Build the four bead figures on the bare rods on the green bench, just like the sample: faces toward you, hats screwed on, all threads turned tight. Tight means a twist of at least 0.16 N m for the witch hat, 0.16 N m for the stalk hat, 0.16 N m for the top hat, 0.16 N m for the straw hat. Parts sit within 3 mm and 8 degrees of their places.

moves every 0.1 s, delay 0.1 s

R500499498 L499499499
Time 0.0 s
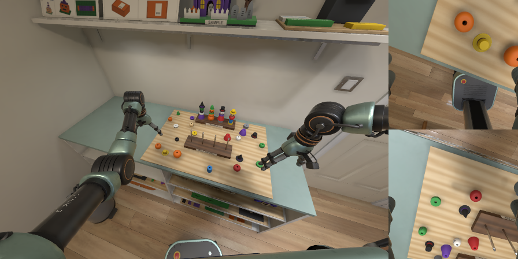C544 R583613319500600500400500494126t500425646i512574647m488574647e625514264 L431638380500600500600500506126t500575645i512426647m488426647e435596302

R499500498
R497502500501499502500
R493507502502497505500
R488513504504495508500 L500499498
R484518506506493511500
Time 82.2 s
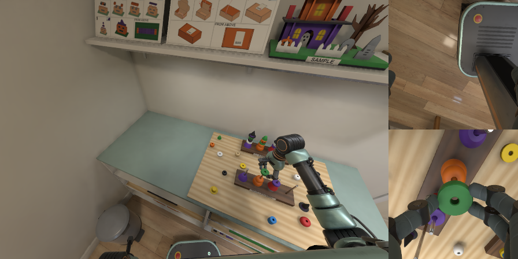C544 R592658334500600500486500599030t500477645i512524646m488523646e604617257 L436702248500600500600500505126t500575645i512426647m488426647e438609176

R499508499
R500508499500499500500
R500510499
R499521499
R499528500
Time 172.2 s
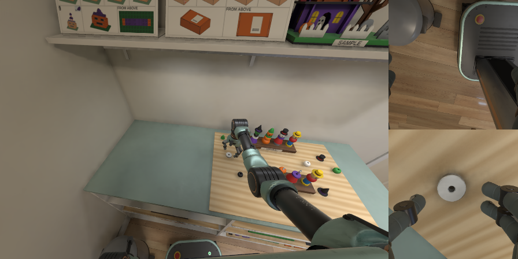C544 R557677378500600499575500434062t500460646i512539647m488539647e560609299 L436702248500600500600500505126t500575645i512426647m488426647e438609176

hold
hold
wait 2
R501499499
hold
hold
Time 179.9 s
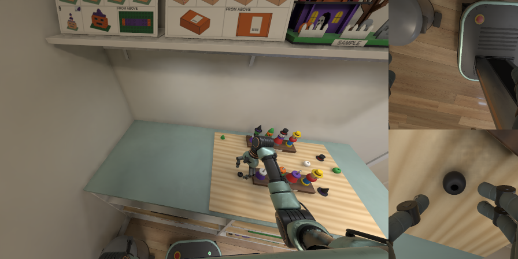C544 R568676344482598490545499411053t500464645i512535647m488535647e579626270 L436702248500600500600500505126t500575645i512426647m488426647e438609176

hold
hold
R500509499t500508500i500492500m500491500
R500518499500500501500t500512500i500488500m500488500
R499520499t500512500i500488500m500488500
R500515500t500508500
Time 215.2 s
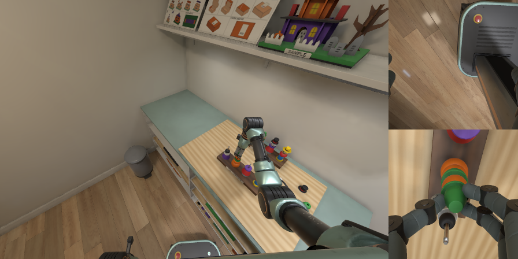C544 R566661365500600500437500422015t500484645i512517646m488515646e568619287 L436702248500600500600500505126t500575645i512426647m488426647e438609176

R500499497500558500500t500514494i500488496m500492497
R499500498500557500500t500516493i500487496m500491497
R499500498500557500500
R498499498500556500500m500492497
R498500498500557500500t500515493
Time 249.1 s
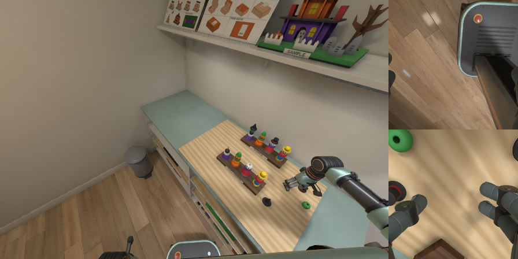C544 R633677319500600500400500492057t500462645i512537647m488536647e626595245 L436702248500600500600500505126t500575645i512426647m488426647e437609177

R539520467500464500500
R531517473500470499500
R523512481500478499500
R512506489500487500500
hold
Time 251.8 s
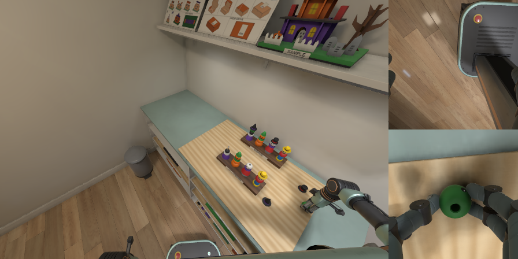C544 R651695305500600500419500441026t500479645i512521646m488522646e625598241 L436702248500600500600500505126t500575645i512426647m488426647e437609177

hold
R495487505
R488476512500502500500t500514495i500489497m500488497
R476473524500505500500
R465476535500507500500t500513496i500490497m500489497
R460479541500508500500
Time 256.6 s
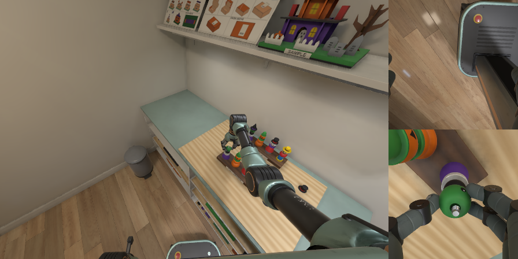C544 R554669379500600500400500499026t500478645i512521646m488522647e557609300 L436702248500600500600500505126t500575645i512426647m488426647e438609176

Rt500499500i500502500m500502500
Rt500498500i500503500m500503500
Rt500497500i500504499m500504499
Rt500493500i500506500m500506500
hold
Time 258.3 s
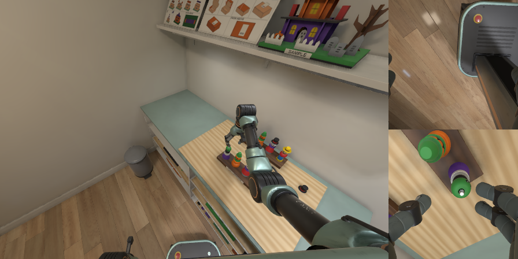C544 R559649373500600504401501486049t500467645i512532647m488532646e560612296 L436702248500600500600500505126t500575645i512426647m488426647e438609176

R530499455509478497500
R531502452507477496500
R530503452503477495500
R530503453498476495500
R529503455494476496500
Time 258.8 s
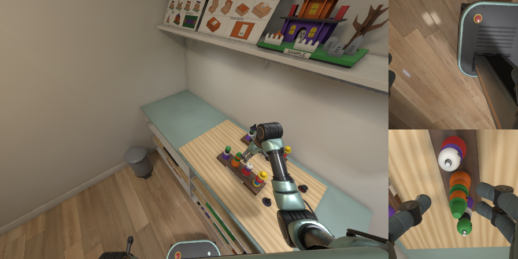C544 R574649349502599516416511447049t500467645i512532647m488532646e580625271 L436702248500600500600500505126t500575645i512426647m488426647e438609177

R531504454491475498500
R531504454489475501500
R529504457490478502500
R525505464494481501500
R521506467498483500500
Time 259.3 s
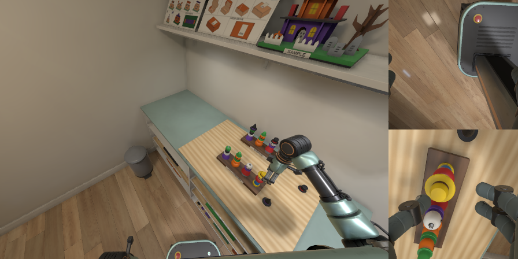C544 R591652325500600501448501415049t500467645i512532647m488532646e611612252 L436702248500600500600500505126t500575645i512426647m488426647e437609177

R518515469499482500500
R518528470499479500500
R515540477500480501500
R508548488501486501500
R502547495500492500500
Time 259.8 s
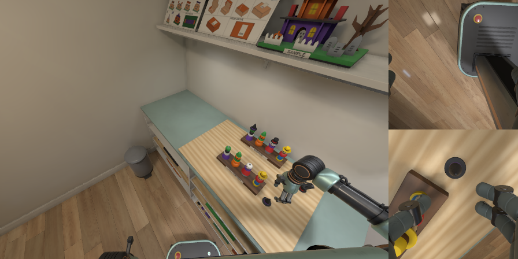C544 R600667311500600500480500402049t500467645i512532647m488532646e629590240 L436702248500600500600500505126t500575645i512426647m488426647e438609177

R499539498
R499524500
R499510500
hold
hold
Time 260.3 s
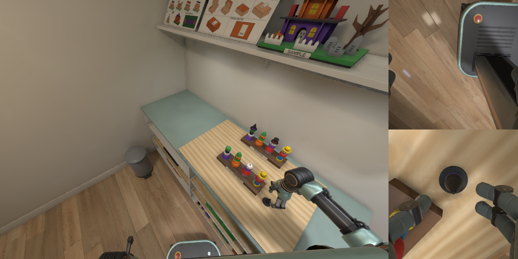C544 R601681310500600500485500401049t500467645i512532647m488532646e617607234 L436702248500600500600500505126t500575645i512426647m488426647e438609177

R500515500t500508500i500492500m500492500
R499531501t500511500i500488500m500488500
R498533501t500511500i500488500m500488500
R498524500t500511500i500489500m500489500
R499514500t500506499i500495499m500496499
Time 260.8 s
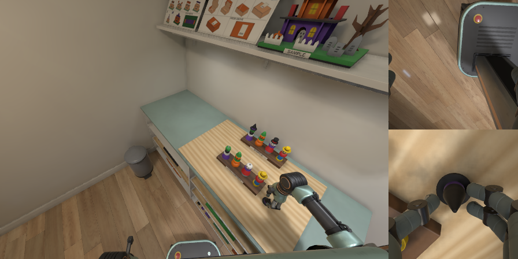C544 R601693310500600499485499401026t500478645i512521647m488521647e610614234 L436702248500600500600500505126t500575645i512426647m488426647e438609177

R500506500t500502500i500497500m500498500
Rt500503499i500497499m500497499
Rt500510497i500491498m500491498
Rt500518493i500486495m500486495
Rt500520491i500484494m500485494
Rt500519492m500486495
Rt500517493i500486495
R499498499t500516494i500487496m500488496
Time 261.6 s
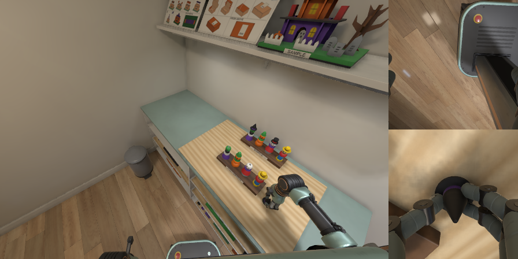C544 R601696310500600500485500401017t500483645i512516646m488516646e607617234 L436702248500600500600500505126t500575645i512426647m488426647e438609177

R499486499
R500470500t500515494i500488496
R501455501t500514494m500489496
R500446501t500513495i500489496m500490497
R498444502500500500500
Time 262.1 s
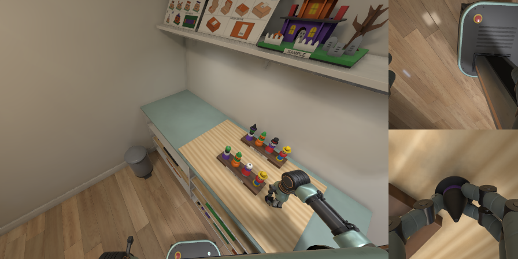C544 R601684310500600500485500401017t500483645i512517647m488517646e615609234 L436702248500600500600500505126t500575645i512426647m488426647e438609177

R495445505t500512495i500490496m500491497
R488449515
R482457525
R478471532500501500500t500511496i500491497
R478485533
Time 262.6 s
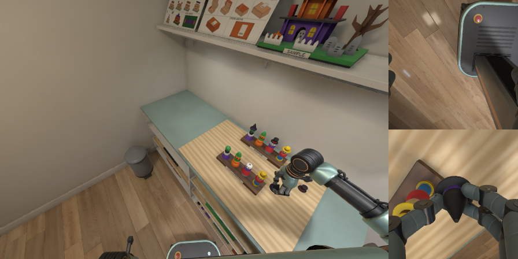C544 R596656317500600500485500401017t500483645i512517647m488517646e626596244 L435702248500600500600500505126t500575645i512426647m488426647e437609177

R475490535501501500500
R472493539506501498500
R468494544511501497500
R467494545511501498500
R468493546508501499500
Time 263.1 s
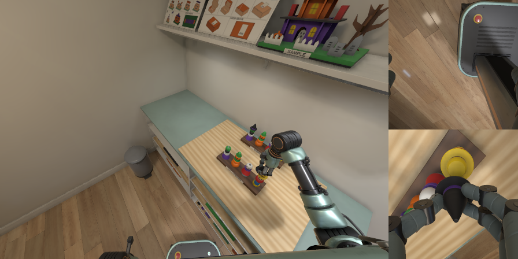C544 R583651337502600508483508402017t500482645i512517647m488517646e597621260 L436702248500600500600500505126t500575645i512426647m488426647e438609176

R469493546504501500500m500492498
R469494546500500501500
R469494548496500502500m500492497
R470496546492501501500
R473502540492501501500
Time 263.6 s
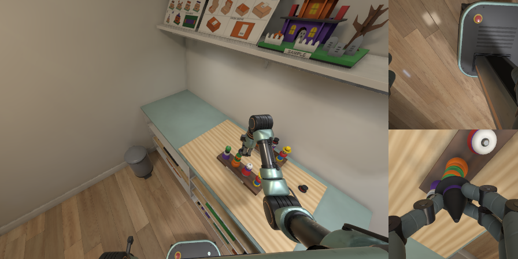C544 R565648363501599512482511402017t500482645i512517647m488517647e569621283 L436702248500600500600500505126t500575645i512426647m488426647e438609176

R477508534493501500500
R483515525495500500500
R490522514
R496520505
R499510501
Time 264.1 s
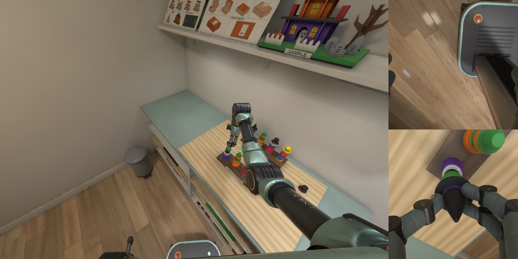C544 R554654379500600499481499402017t500482645i512517647m488517646e558607301 L436702248500600500600500505126t500575645i512426647m488426647e438609176

hold
hold
hold
R500502499
R501506498
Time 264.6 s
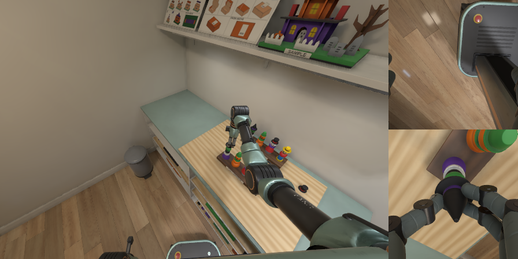C544 R554657380500600500481500402017t500482645i512517647m488517646e557607301 L436702248500600500600500505126t500575645i512426647m488426647e438609176

R501507498
R500506499
R500505499
R500505499
hold
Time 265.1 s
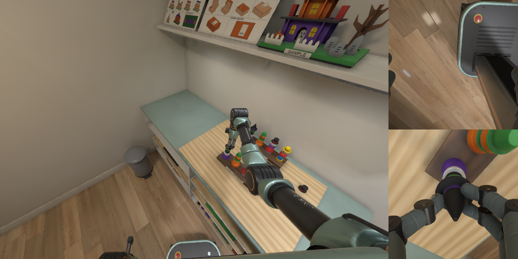C544 R554660380500600500481500402016t500483645i512516646m488516646e557608301 L436702248500600500600500505126t500575645i512426647m488426647e438609176

hold
hold
R501502499500524500500
R501502498500547500500
R501502498500555500500
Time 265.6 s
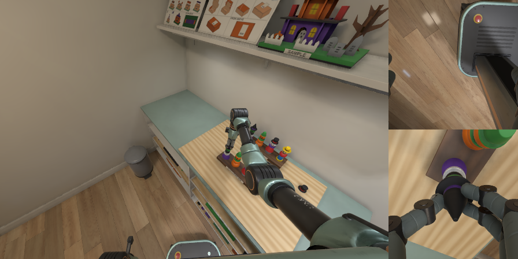C544 R554660380500600500459500409016t500483645i512516646m488517646e557608301 L436702248500600500600500505126t500575645i512426647m488426647e438609177

R501502498500557500500
R501502498500557500500
R501502498500557500500
R501502498500556500500
R500502498500557500500
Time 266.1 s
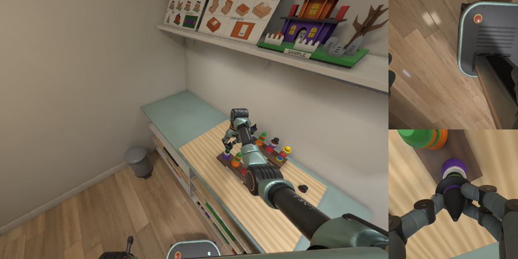C544 R554661380500600500401500488016t500483645i512516646m488517646e557608301 L436702248500600500600500505126t500575645i512426647m488426647e438609177

R500502498500558500500
R500502498500558500500
R500502498500556500500
R500502498500556500500
R500502499500556500500
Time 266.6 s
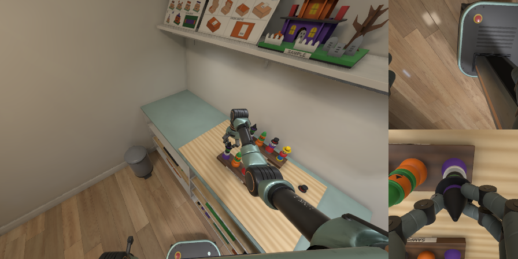C544 R554661380500600500440500580016t500483645i512516646m488516646e557608300 L436702248500600500600500505126t500575645i512426647m488426647e438609177

R500502499500557500500
R500502499500557500500
R500502499500556500500
R500502499500557500500
R500502499500556500500
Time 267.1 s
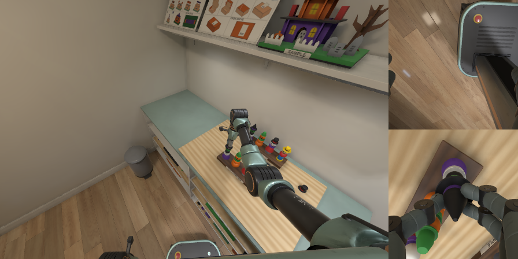C544 R554661380500600500539500592016t500483645i512516646m488516646e557608300 L436702248500600500600500505126t500575645i512426647m488426647e438609177

R500502500500557500500
R500502500500557500500
R500502500500557500500
R500502500500557500500
R501502500500556500500
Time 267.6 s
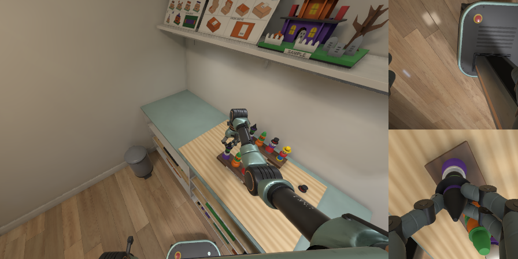C544 R553661380500600500599500512016t500483645i512516646m488516646e557608301 L436702248500600500600500505126t500575645i512426647m488426647e438609177

R501502500500557500500
R501502500500556500500
R501502500500557500500
R501502499500557500500
R501502499500553500500
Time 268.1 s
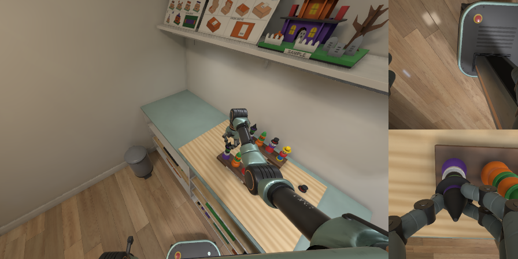C544 R553661380500600500561500420016t500483645i512516646m488517646e557608301 L436702248500600500600500505126t500575645i512426647m488426647e438609177

R501502499500533500500
hold
R500502499500503500500
hold
hold
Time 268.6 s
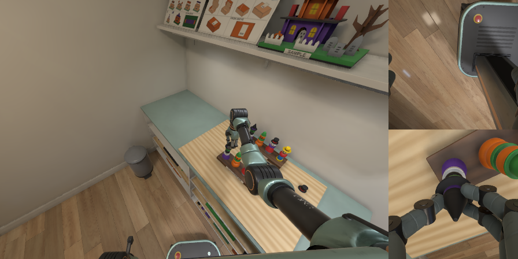C544 R554661380500600500525500403016t500483645i512516646m488517646e557608301 L436702248500600500600500505126t500575645i512426647m488426647e438609177

R500502499500499500500t500508497i500494498m500494499
R500502499500497500500t500503499i500498499m500498499
R500501498500497500500t500499500i500501500m500501500
R500501498500494501500t500498500i500502500m500502500
R500501498500475501500t500497500i500503500m500503500
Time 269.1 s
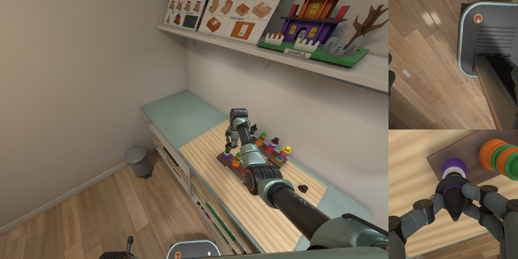C544 R553661380500600500528500404019t500482645i512518646m488518646e557608301 L436702248500600500600500505126t500575645i512426647m488426647e438609176

R500500498500454500500t500496500i500504500m500504500
R500499498500446500500t500495500i500505500m500505500
R499499499500444500500i500503500m500503500
R500499499500443500500
R500499498500444500500
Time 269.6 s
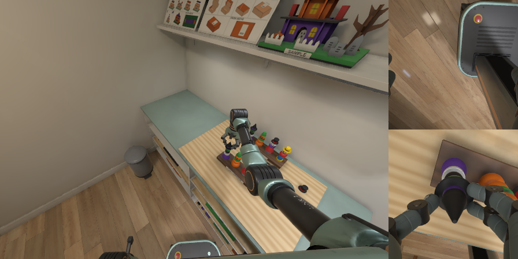C544 R553661380500600500592500461030t500476645i512523646m488523646e557608301 L436702248500600500600500505126t500575645i512426647m488426647e438609176

R500499498500444500500
R500499498500442500500
R500499499500442500500
R501499499500443500500
R501499498500444501500
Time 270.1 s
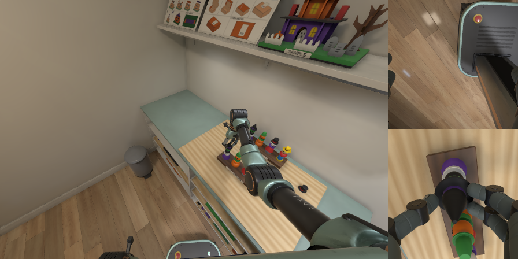C544 R553661379500600499579500561030t500475645i512523646m488523646e557608300 L436702248500600500600500505126t500575645i512426647m488426647e438609176

R501499498500444501500
R501499499500444500500
R501499499500443500500
R500499499500442500500
R500499499500443500500
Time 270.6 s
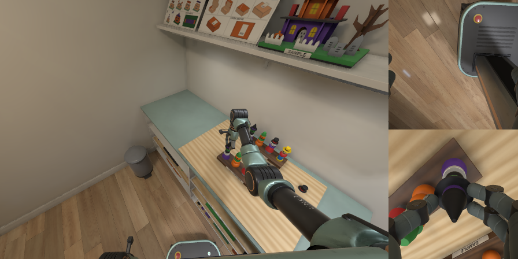C544 R554661379500600499486501599030t500475645i512523646m488523646e557608300 L436702248500600500600500505126t500575645i512426647m488426647e438609176

R500499499500444500500
R501499499500443500500
R501499499500444500500
R501499500500444500500
R500499500500444500500
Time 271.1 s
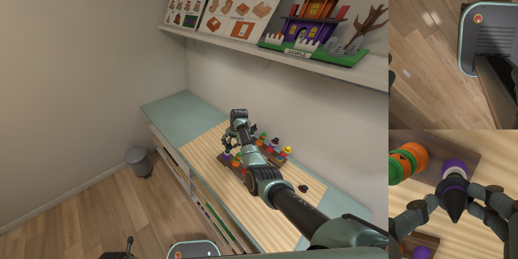C544 R554661379500600500407501537030t500475645i512523646m488523646e557608300 L436702248500600500600500505126t500575645i512426647m488426647e438609176

R500499500500443500500
R500499499500443500500
R500499499500443500500
R500499499500443500500
R499499500500444500500
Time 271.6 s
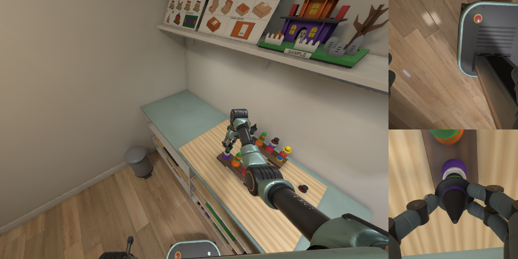C544 R554661380500600500422500437030t500475645i512523646m488523646e557608300 L436702248500600500600500505126t500575645i512426647m488426647e438609176

R499499500500443500500
R499499499500460500500
R500499499500483500500
hold
hold
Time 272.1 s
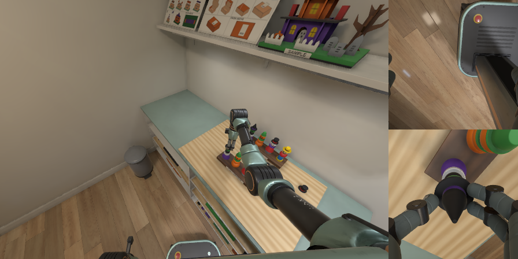C544 R554661380500600500479500402030t500475645i512523646m488523646e557608300 L436702248500600500600500505126t500575645i512426647m488426647e438609176

Rt500504500i500495500m500496500
hold
Rt500504500i500495500m500496500
Rt500504500i500495500m500496500
Rt500504500i500499500m500496500
Rt500505498i500496498m500497499
R500499499t500513495i500489496m500490497
Rt500519491i500484494m500485494
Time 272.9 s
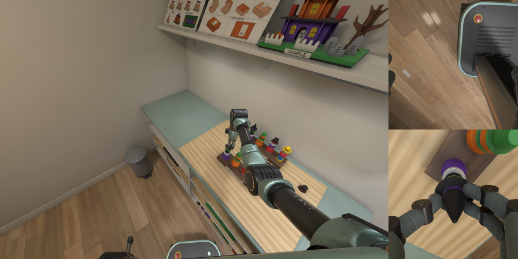C544 R554661380500600500479500402020t500481645i512518646m488518646e557608301 L436702248500600500600500505126t500575645i512426647m488426647e438609176

R500499499500507500500t500516493i500487495m500487495
R500499499500528500500t500516493i500487495m500487495
R500499499500548500500
R500499499501556500500t500517493m500487495
R500499499501556500500m500486495
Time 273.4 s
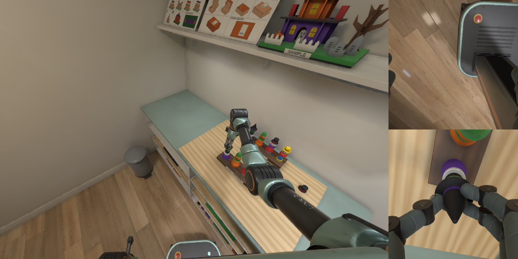C544 R554661380500600500436500423017t500482644i512516646m488517646e557608301 L436702248500600500600500505126t500575645i512426647m488426647e438609176

R500499499500557500500t500518493i500486495
R500499499500557500500
R500499499500558500500
R500499499500556500500t500516493i500487495
R500499499500557500500m500487495
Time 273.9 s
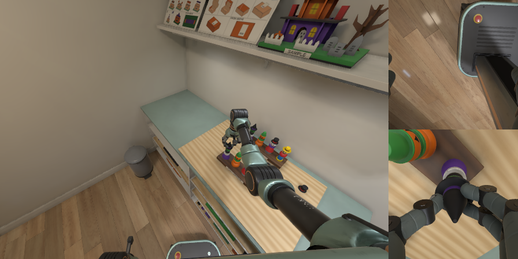C544 R554661380500600500402500520017t500483645i512516646m488517646e557608301 L436702248500600500600500505126t500575645i512426647m488426647e438609176

R500500499501557500500t500515494i500488496m500488496
R500500499501558500500
R500499499500556500500
R500500499500558500500
R500500499500557500500
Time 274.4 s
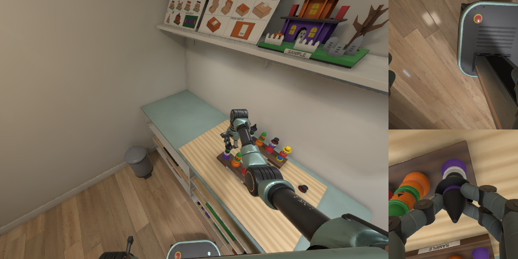C544 R554661379500600500469500595017t500482645i512516646m488517646e557608300 L436702248500600500600500505126t500575645i512426647m488426647e438609176

R500500499500557500500t500514494i500489496m500489496
R500500499500557500500
R500500499500556500500i500490496
R500500499500558500500
R500500499500557500500
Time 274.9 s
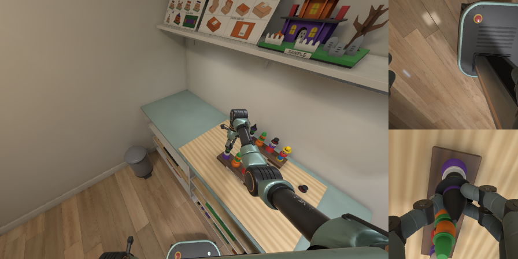C544 R553661379500600500569500573017t500482645i512516646m488517646e557608300 L436702248500600500600500505126t500575645i512426647m488426647e438609176

R500500499500556500500
R500500499500557500500
R500500499500558500500
R501500499500557500500
R501500499500557500500
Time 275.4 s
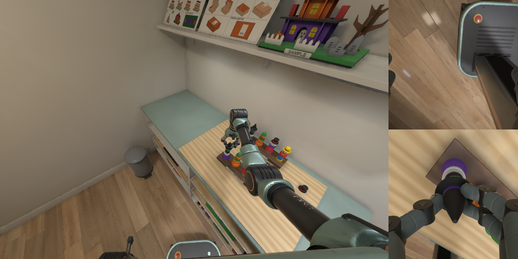C544 R553661380500600500597500475017t500482645i512516646m488517646e557608300 L436702248500600500600500505126t500575645i512426647m488426647e438609176

R501500499500557500500
R501500499500558500500
R500500499500555500500
R500500499500536500500
hold
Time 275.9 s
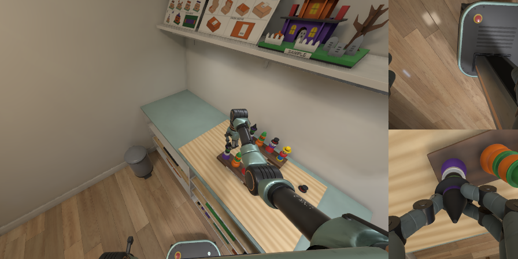C544 R554661380500600500531500405017t500482645i512516646m488517646e557608301 L436702248500600500600500505126t500575645i512426647m488426647e438609176

hold
R500499499500500500500
hold
Rt500512496i500491498m500491497
R500499499501499500500t500505498i500497499m500496499
R500499499501498500500t500499500i500501500m500501500
R500499499500497500500t500498500i500502500m500502500
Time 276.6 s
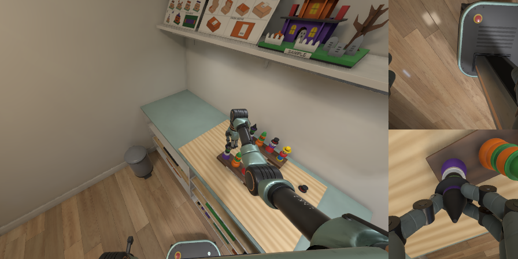C544 R554661380500600500525500403017t500482645i512516646m488517646e557608300 L436702248500600500600500505126t500575645i512426647m488426647e438609176

R500499499500494500500t500497500i500503500m500503500
R499499499500477500500t500497500i500504500m500504500
R499499499500457500500m500503500
R499499499500446500500i500503500
R500499498500444500500t500499500i500502500m500502500
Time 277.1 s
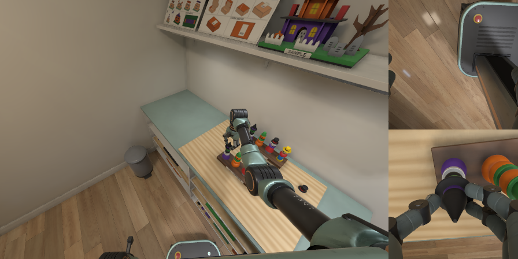C544 R553661380500600500566500425027t500477645i512521646m488521646e557608300 L436702248500600500600500505126t500575645i512426647m488426647e438609176

R500499498500443500500t500499500i500502500
R500499499500444500500t500499500
R500499499500443500500t500499500
R500499498500444500500
R500499498500444500500
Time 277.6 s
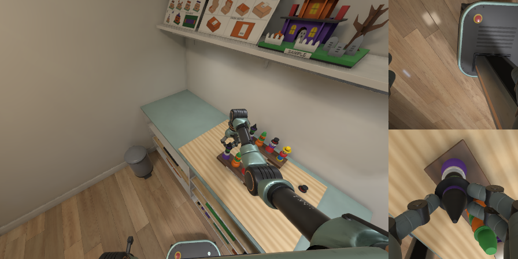C544 R553661380500600500598500521030t500476645i512523646m488523646e557608300 L436702248500600500600500505126t500575645i512426647m488426647e438609176

R501499498500443501500
R501499499500444501500
R501499499500444500500
R500498499500444500500
R500499499500443500500
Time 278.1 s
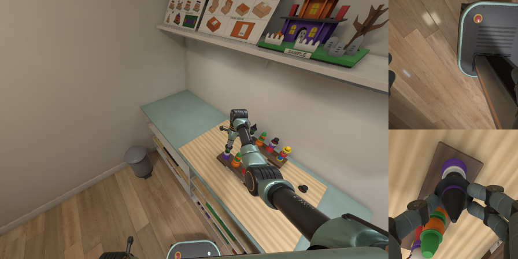C544 R553661379500600500530500595030t500476645i512523646m488523646e557608300 L436702248500600500600500505126t500575645i512426647m488426647e438609176

R501499499500443500500
R501499499500444500500
R501499499500444500500
R501499499500444500500
R501499499500443500500
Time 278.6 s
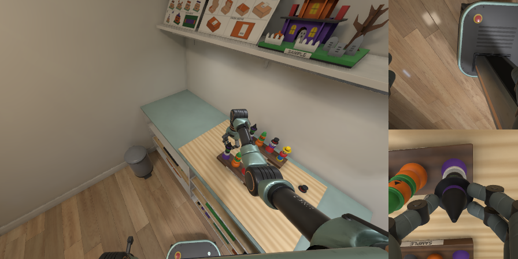C544 R554661379500600500432501574030t500476645i512523646m488523646e557608300 L436702248500600500600500505126t500575645i512426647m488426647e438609176

R500499499500442500500
R500499500500443500500
R500499500500444500500
R500499500500443500500
R500499499500442500500
